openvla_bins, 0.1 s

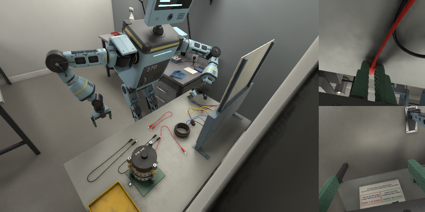R -423 116 1098, -8 73 67, 72 -43 55, 110. L 275 -86 1339, -44 33 84, -74 39 -54, 10. Base. Camera 1563, 9 -75 -66

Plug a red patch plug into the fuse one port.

128 128 128 128 128 128 255 130 120 120 129 116 117 0 128 128 128
